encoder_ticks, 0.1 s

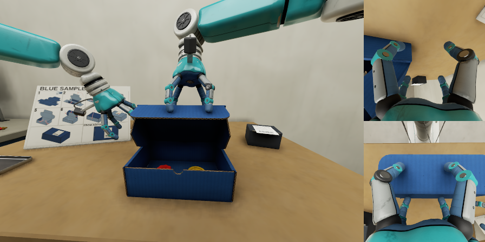R joints 101 21 -80 58 120 -100 17, 464 -17 195, -36 2 -93, 70 67 -25, 99, tips 0 -56 123, 56 0 123, 0 56 123, -56 0 123. L joints 84 59 -82 90 102 -52 -74, 572 187 128, 26 -40 -88, 51 83 -23, 98, tips 0 56 123, 56 0 123, 0 -56 123, -56 0 123. Torso joints 403. Base. Head 0 14. Camera 171 0 245, 97 0 -25, 0 -100 0
3199,2284,1143,2703,3408,910,2239,99,0,-56,123,56,0,123,0,56,123,-56,0,123,3007,2720,1118,3068,3209,1455,1205,98,0,56,123,56,0,123,0,-56,123,-56,0,123,403,0,0,2048,2049,2211

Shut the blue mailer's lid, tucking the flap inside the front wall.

3199,2284,1143,2703,3408,910,2240,99,0,-56,123,56,0,123,0,56,123,-56,0,123,3047,2616,1097,2950,3200,1392,1123,99,0,56,123,56,0,123,0,-56,123,-56,0,123,403,0,0,2048,2049,2211
